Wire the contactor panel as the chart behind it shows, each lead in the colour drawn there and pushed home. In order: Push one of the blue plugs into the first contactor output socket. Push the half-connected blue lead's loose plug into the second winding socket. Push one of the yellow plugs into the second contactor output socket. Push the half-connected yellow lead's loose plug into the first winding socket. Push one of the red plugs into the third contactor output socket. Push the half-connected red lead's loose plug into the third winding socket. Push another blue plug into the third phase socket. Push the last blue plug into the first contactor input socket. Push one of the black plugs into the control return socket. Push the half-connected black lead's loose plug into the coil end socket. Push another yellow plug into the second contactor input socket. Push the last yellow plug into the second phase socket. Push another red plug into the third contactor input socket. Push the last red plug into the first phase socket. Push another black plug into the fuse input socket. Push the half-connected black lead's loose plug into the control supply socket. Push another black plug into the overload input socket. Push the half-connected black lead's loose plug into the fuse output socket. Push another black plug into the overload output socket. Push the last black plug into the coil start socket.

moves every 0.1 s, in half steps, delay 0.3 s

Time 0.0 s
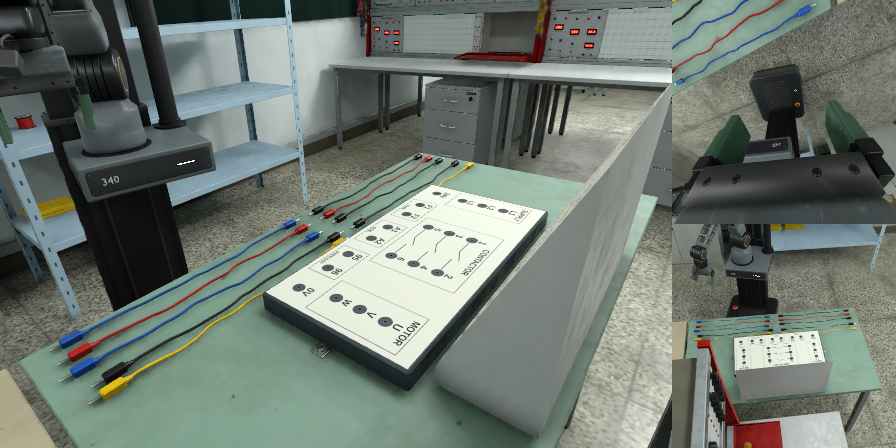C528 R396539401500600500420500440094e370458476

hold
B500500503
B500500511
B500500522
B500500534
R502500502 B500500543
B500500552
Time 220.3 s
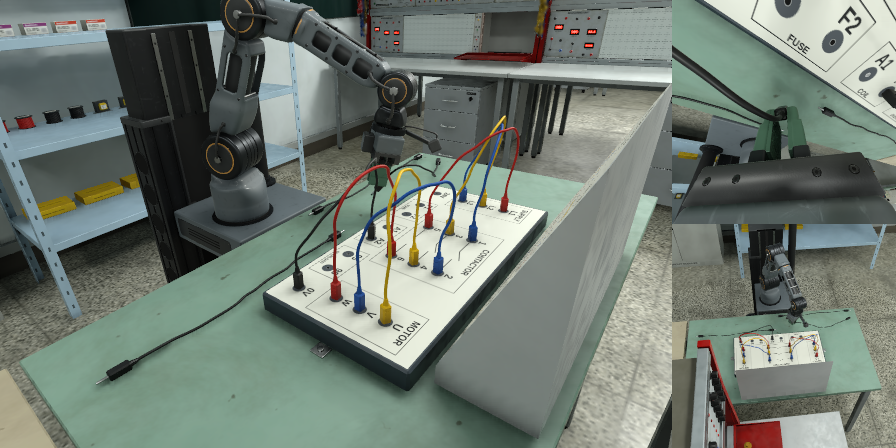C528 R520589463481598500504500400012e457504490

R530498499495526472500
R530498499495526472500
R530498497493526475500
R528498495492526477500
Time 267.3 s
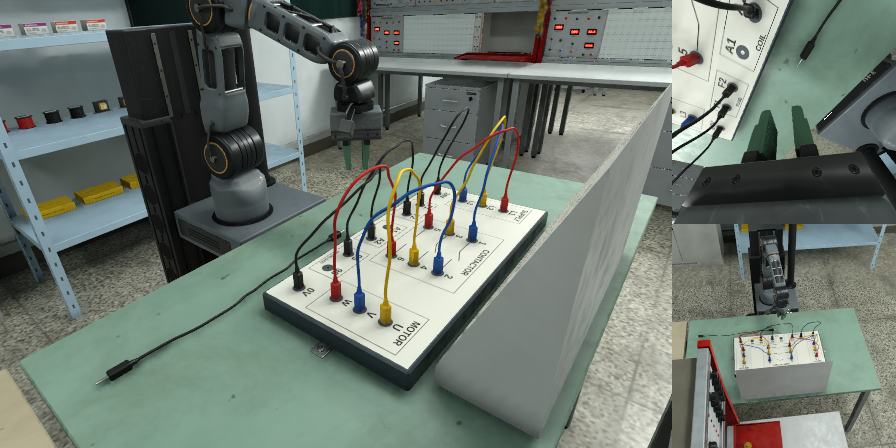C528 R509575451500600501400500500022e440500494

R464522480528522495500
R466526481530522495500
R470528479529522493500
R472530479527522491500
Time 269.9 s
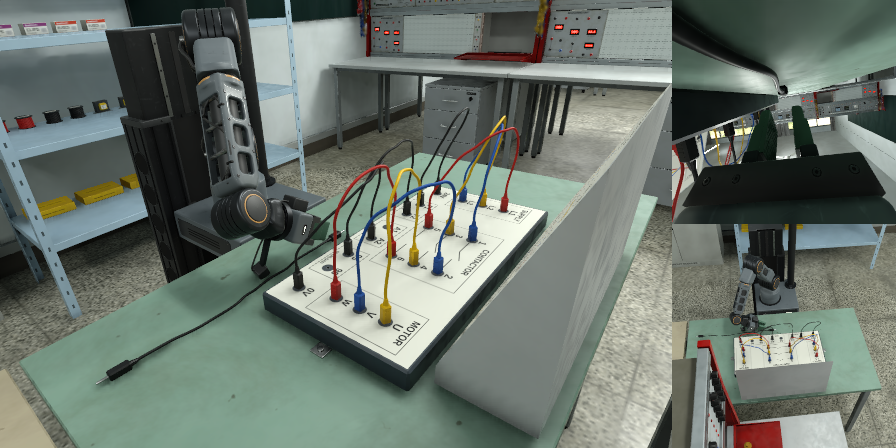C528 R490599433556550566424501565022e445513456

R512528515
R504526504
R500518500
R500508500
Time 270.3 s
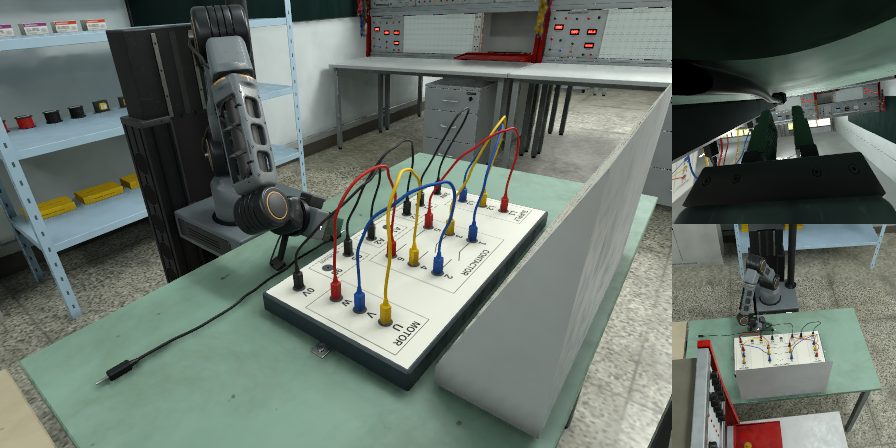C528 R496603441556550566424501565022e448512459

R500502500
R500502500500498500478
hold
hold
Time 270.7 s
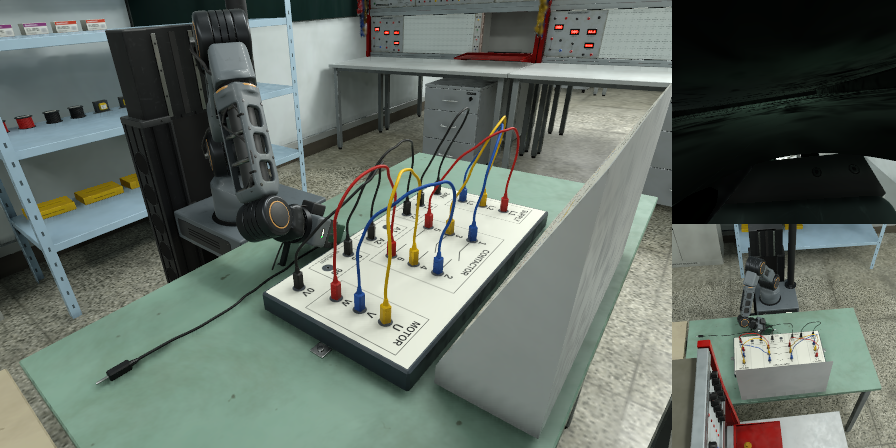C528 R496606441557550566424501565022e449514457

hold
hold
hold
hold
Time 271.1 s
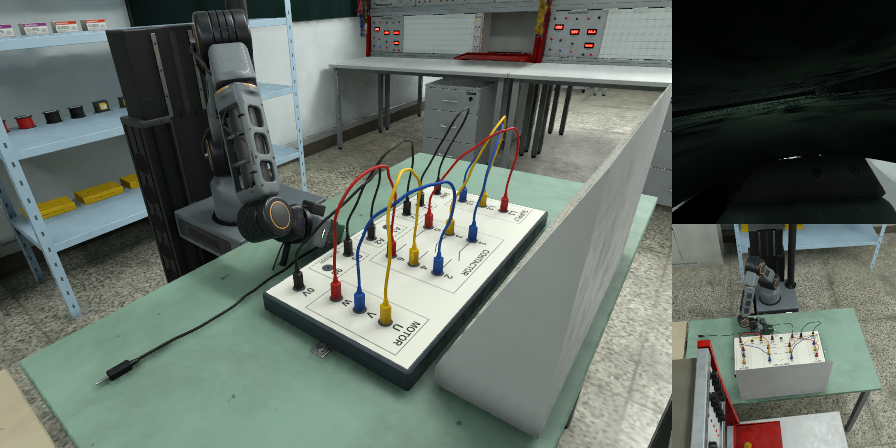C528 R496606441556550566423501564022e449514456

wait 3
R502492500
R502484500498500502500
R498474500494498505500
R494468499491492507500
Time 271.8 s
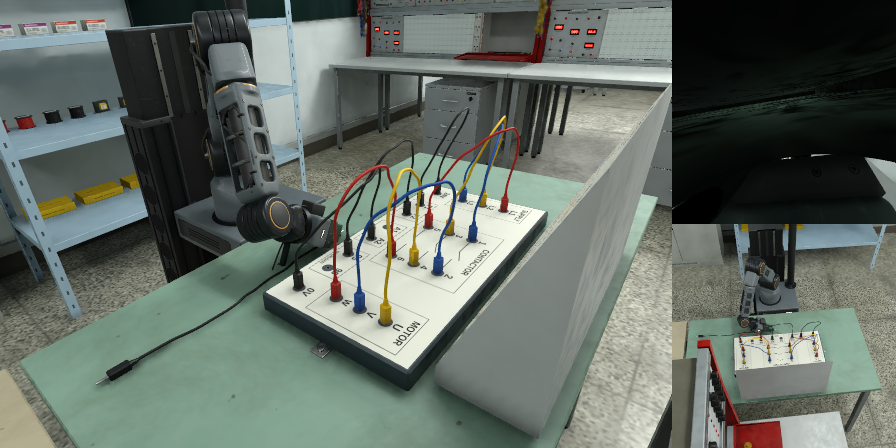C528 R496606441556550567423500564012e449514456

R486468501485486512500
R482472502481484514500
R480476500478482516500
R478478498476478517500
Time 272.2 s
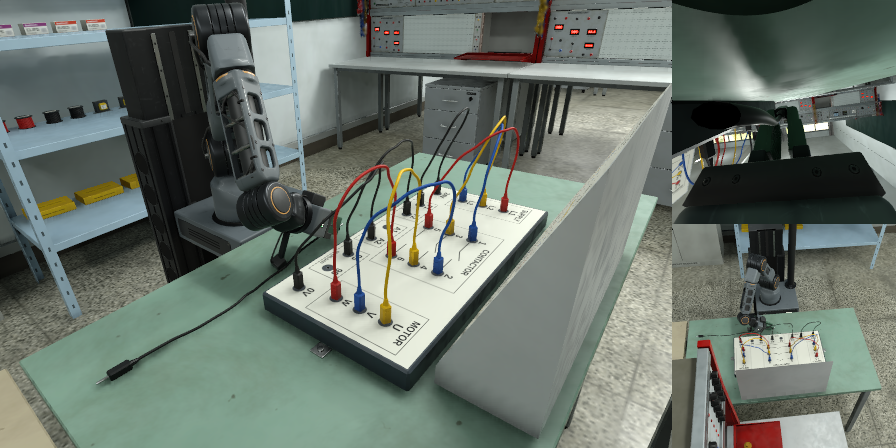C528 R495601441552554566422501562012e448511461

R476480496473476515500
R475482494473476515500
R477484490475476513500
R479486488475476511500
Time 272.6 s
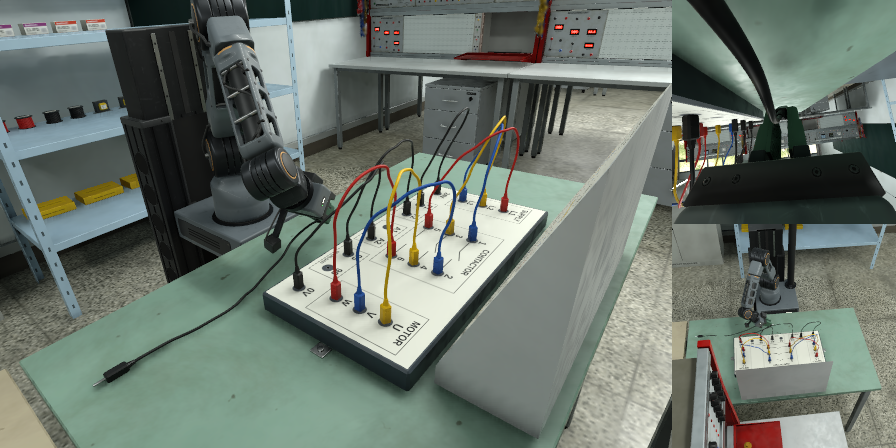C528 R491595441536570561413501550012e446506470

R482488484475476509500
R484488482475474509500
R488490477475472507500
R489492475474472505500
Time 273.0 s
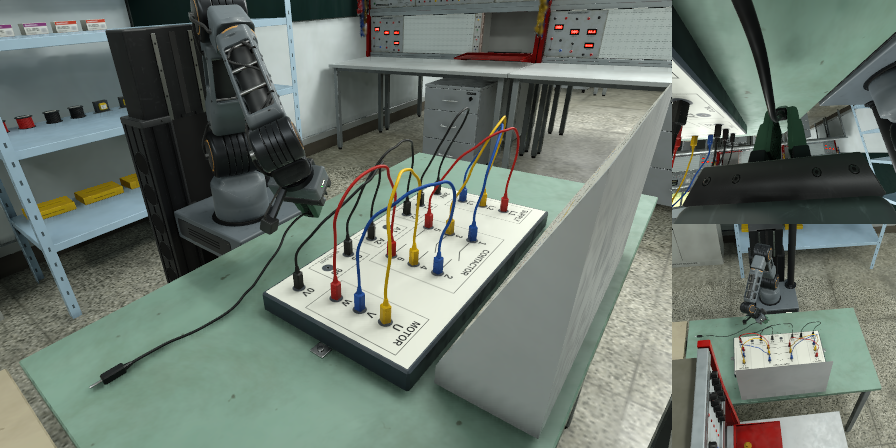C528 R486591439518584551406501533012e444503478

R493494473474474503500
R495494470474474503500
R495494470474472501500
R499494470476472500500
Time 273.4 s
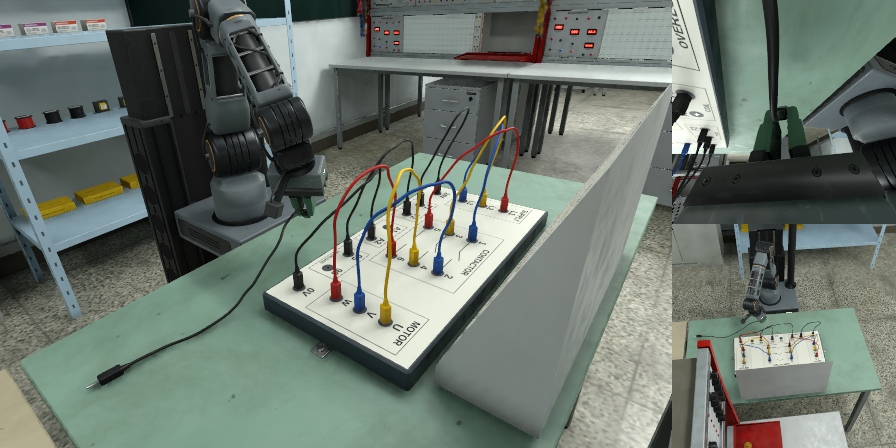C528 R483589434505593535401501513012e443502482

R501496468476474498500
R503496466476474496500
R503496466475472494500
R505498465475472494500
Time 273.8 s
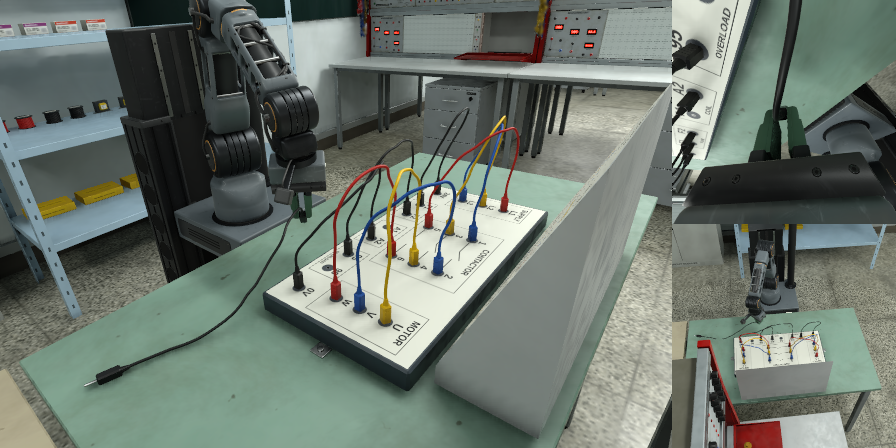C528 R482588427499599517400500492012e442502484

R507500465475472492500
R511500467477472490500
R511498467477472490500
R511500467477474490500
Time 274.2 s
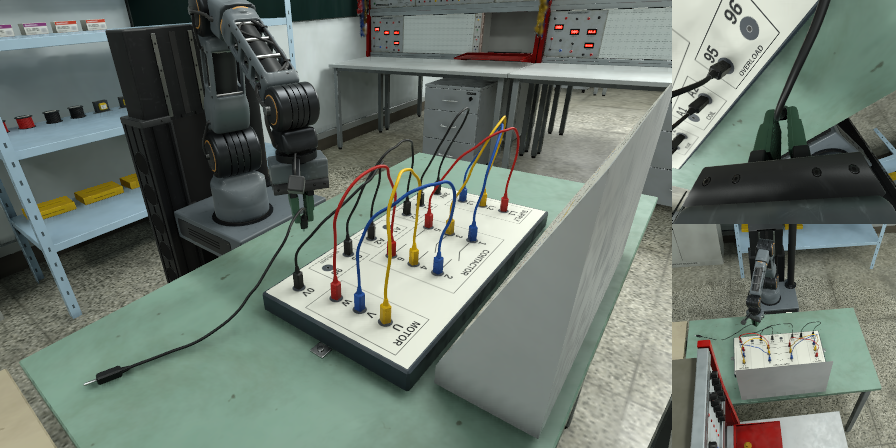C528 R483587421501600500404501474012e441501486

R513500469479474488500
R515502468478472486500
R515502470478472486500
R515504472480472486500
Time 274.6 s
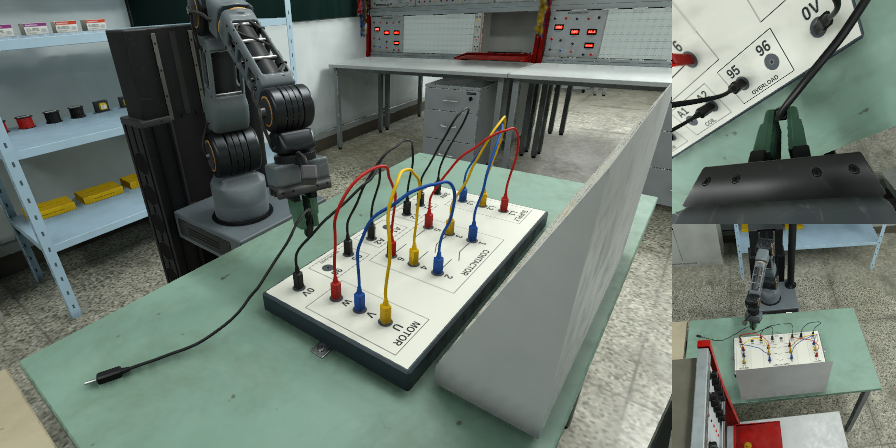C528 R485587412511598482413500451012e440501487

R518504476484474485500
R518504480486478485500
R515506484489482489500
R509508489493486493500
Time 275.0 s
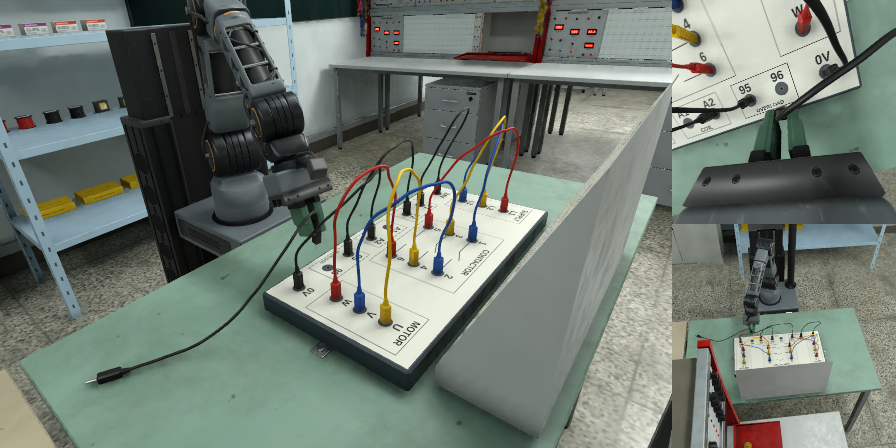C528 R489588406526592471425500434012e440501486

R503504494496492496500
hold
hold
hold
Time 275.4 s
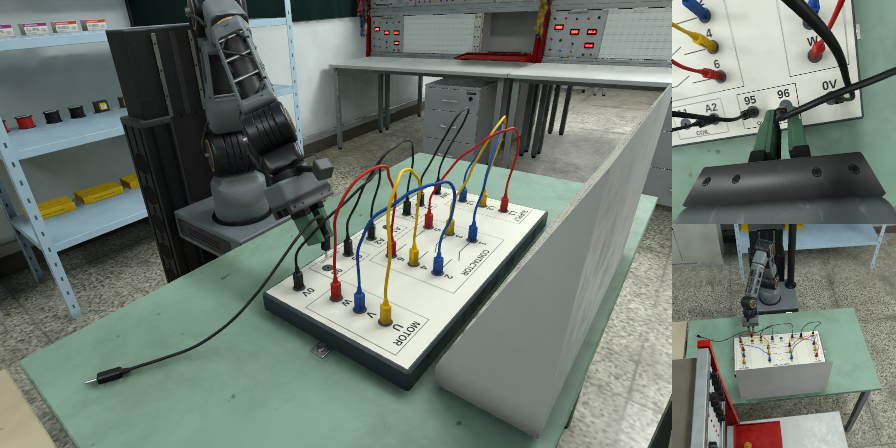C528 R492589402537587468435500424012e441502483

hold
hold
hold
R500510500
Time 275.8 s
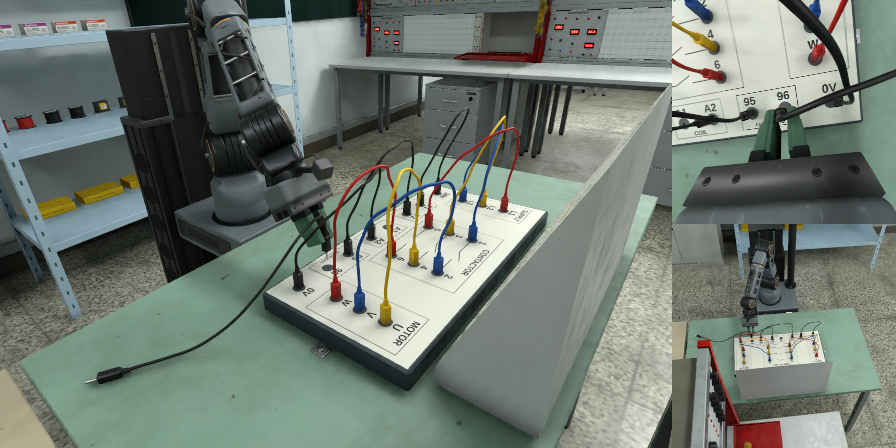C528 R492589402539586468436500423012e441502483

R500520500
R500522500
R500518502
R500516502
R500512500
